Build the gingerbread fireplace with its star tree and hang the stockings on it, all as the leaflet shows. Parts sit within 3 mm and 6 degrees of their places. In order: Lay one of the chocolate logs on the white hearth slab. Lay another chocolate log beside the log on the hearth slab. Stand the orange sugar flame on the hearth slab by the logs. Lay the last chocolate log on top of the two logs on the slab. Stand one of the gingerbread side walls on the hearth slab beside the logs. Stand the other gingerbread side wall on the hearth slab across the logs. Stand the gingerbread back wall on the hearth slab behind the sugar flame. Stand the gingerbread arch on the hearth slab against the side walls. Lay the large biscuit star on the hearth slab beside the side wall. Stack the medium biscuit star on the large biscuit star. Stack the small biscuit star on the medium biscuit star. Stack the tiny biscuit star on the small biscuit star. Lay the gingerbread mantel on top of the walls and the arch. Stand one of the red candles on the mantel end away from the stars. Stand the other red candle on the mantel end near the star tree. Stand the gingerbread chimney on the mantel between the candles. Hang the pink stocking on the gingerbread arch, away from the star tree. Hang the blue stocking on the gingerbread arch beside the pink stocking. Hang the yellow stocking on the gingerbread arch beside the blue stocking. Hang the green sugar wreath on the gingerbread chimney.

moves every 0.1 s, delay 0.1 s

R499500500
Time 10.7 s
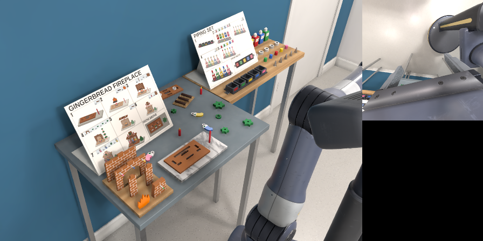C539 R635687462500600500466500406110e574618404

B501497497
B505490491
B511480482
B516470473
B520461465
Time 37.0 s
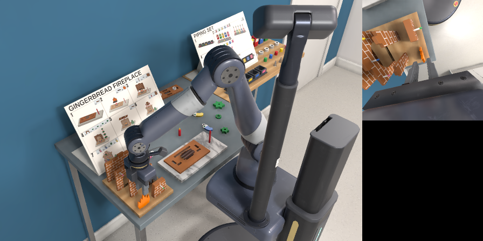C539 R467738449500600499569499427024e531627467

R502523502
R501524501
R501520501
R501514500
R501507500
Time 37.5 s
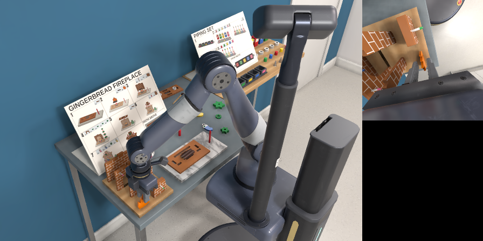C539 R468750449500600500569500428024e525630465

hold
hold
R501499501500500500476
hold
hold
hold
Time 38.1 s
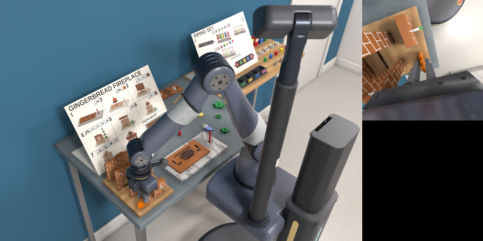C539 R468750449500600500569500428012e524630465

hold
hold
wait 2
R500491500
R501482500
R502473500
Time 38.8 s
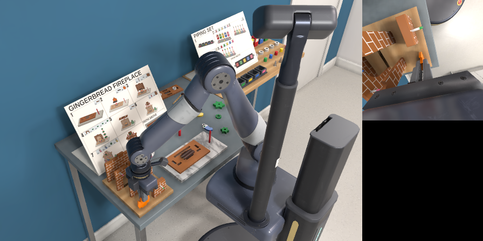C539 R468747449500600500569500428006e526629465

R503466499
R504459498
R506456499
R509462506
R511472514
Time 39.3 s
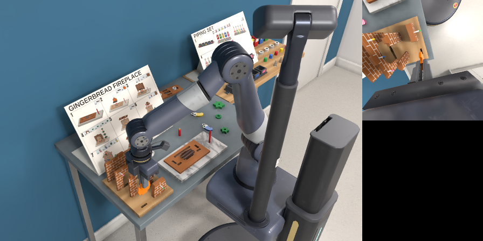C539 R470726449500600500569500428006e540623469

R515486525
R519498534
R522506540
R523510544
R523512546
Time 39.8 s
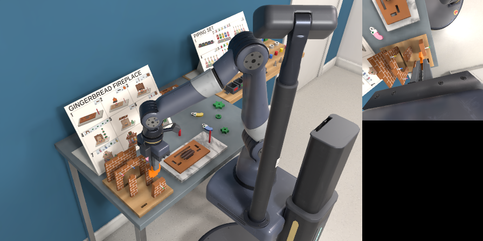C539 R479724465500600500569500428006e548619474

R523512545
R523512545
R523511546500501500500
R523511545
R523512545
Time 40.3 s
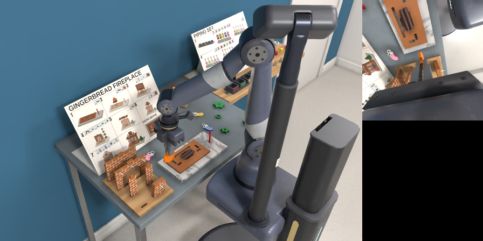C539 R492731489500600499569499427006e555618480

R523512544
R522511543
R518511536
R513512527
R508513516
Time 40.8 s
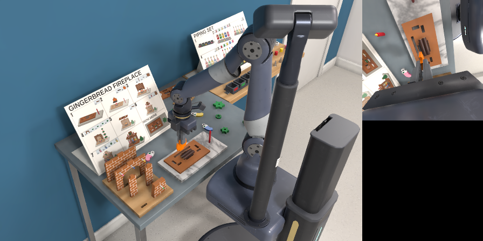C539 R503738510499600499569500427006e556618485

R504513507
R501508502
hold
hold
R502504501500499499500
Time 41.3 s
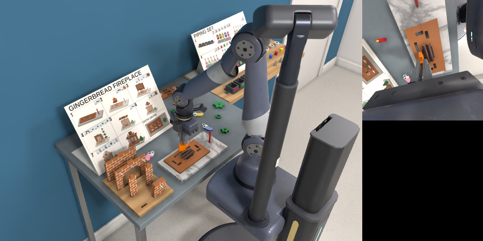C539 R504742513500600500569500427006e552619488

R502509502
R501510501
R501509500501500500500
R501509500
R501508500
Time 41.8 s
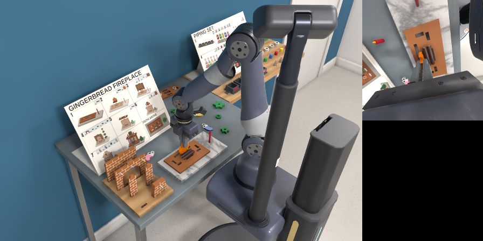C539 R505747514501600500569500428006e548620490

hold
hold
hold
R500500501500500500513
hold
hold
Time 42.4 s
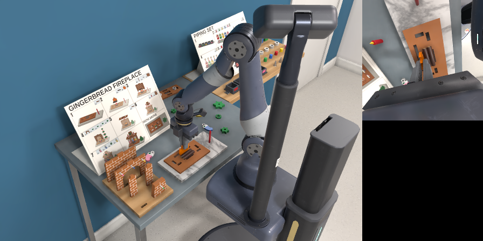C539 R505748514501600500569500428012e547621491

R501500500
hold
hold
hold
hold
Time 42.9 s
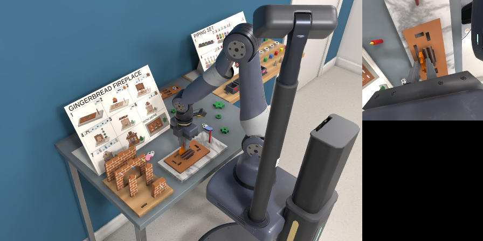C539 R505748514501600500569500428019e547621491

hold
hold
hold
R501491500
R500482500
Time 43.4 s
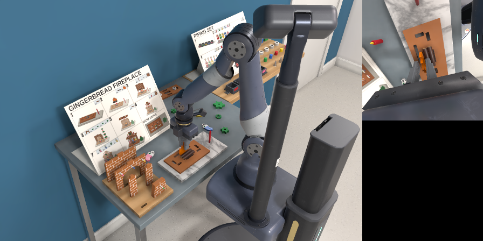C539 R505748514501600500569499428019e547621491

R501478502500502500500
R501479507500505500500
R502483517500511500500
R503488527500517500500
R504491538500524500500
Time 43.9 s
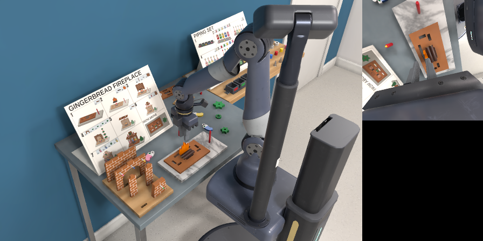C539 R505738519501600500560500420019e555618488

R504491545500529500540
R504493547500531500540
R503496545500531500540
R502501543501532500540
R502505541501532500535
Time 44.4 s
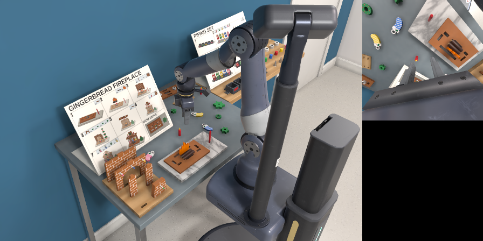C539 R507735545500600499503499400050e551621499

R502507540501532500500
R502508540501532500500
R502508539501531500500
R502508539500531500500
R502508539500532500500
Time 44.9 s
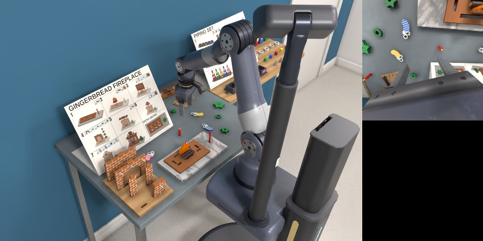C539 R508738564500600500451500413076e547626510

R501508539501532500500
R501507539501532500500
R502507539501532500500
R502508539501531501500
R501508538500531501500
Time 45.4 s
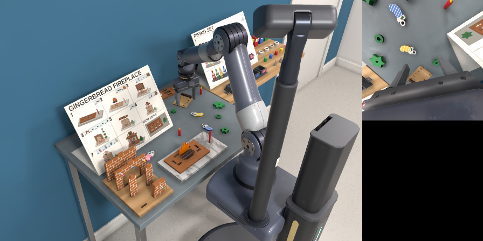C539 R509743586500600500410500456076e543635525

R501508539500532500500
R502508539501532500500
R502508539501532500500
R501507538500531500500
R501507535500528500500
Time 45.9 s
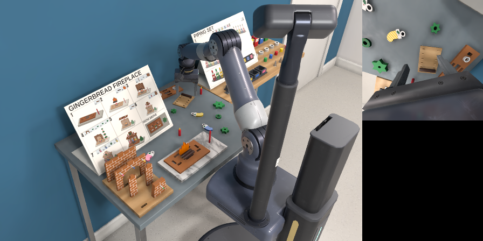C539 R510748610500600499402500520076e541650542

R502506529501524500500
R502504521501518500500
R501502513501511500500
R500500506501506500500
hold
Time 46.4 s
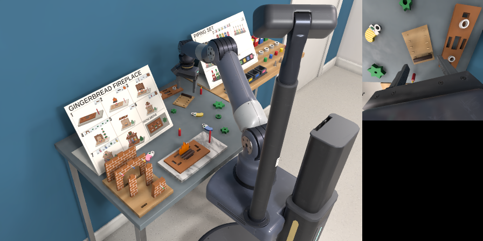C539 R511750620500600500412500548076e541658548

hold
hold
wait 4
R502506499
R502513499499499501500
R502517500
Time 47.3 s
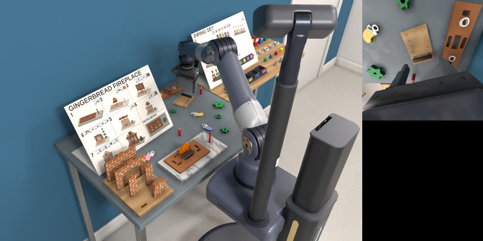C539 R511753620500600499412500548076e541660549

R502518500
R501515499
R501511499
R501505499
hold
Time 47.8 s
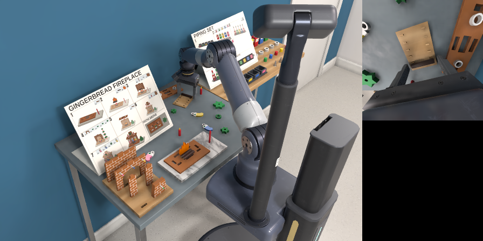C539 R511760620499600499412500547076e540663551

hold
R500499500500500500479
hold
hold
hold
hold
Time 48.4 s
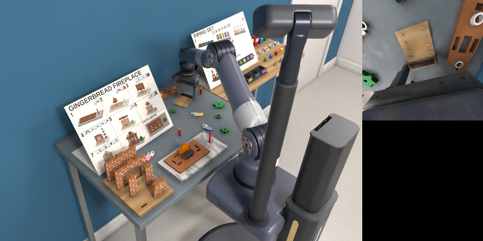C539 R511760620499600499412500547076e540663551

R501499499
hold
hold
hold
hold
R500492497
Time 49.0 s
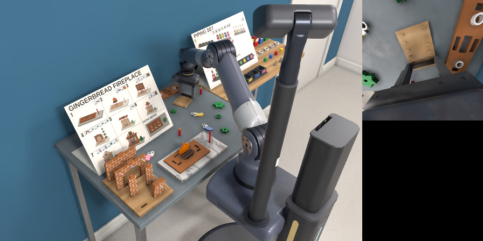C539 R511760620499600499412500547059e540663551

R501485494500498500500
R501485484501495500500
R502489473500491500500
R503488461500487500500
R503487454500485500500
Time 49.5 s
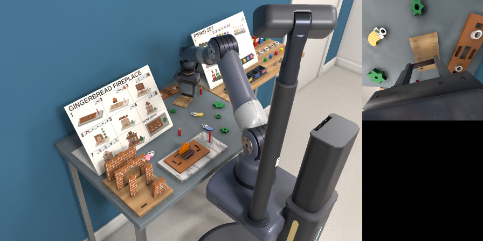C539 R512754609499600500407500536059e541651543

R503486450500484500500
R504486449499483500500
R504486449499483500500
R504486448500483500500
R504486448500483500500
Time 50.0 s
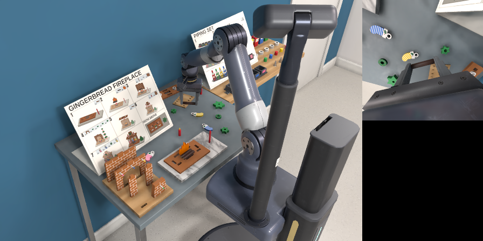C539 R513747585500600500400500508059e544637529

R504486448499483500500
R503486448499483500500
R503487449499483500500
R504487449499483500500
R504486449499483500500
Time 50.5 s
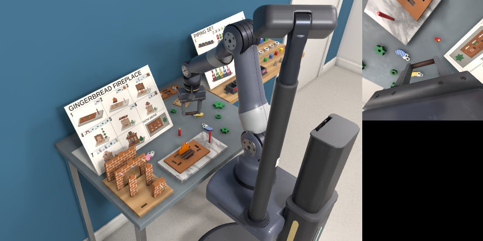C539 R514740556500600500403500475059e549625509

R503486449500483500500
R503487449500483500500
R504487449499483500500
R503487450499484500500
R501491455499485500500
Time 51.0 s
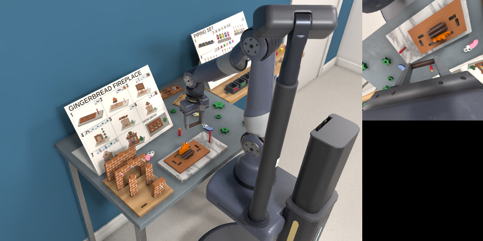C539 R515733529500600500416500446059e560618489

R499497460499487500500
R493509470499491500500
R487521478499494500500
R484529486
R485531491
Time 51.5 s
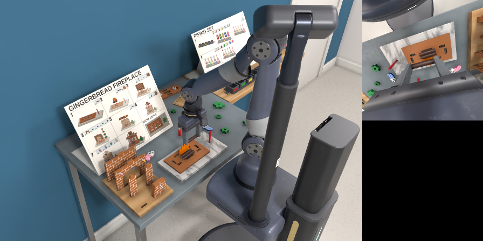C539 R512738511501600499427500431059e563617483

R490526496500500501500
R496519498
R500509500
hold
hold
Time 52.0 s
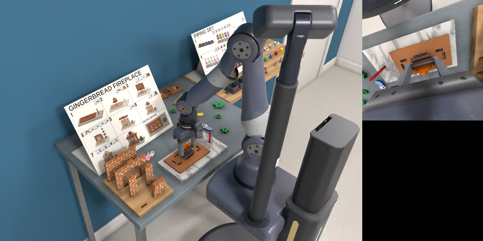C539 R508748509500600499427499431059e550620489

hold
hold
hold
R500500501
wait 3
R502504501500499500500
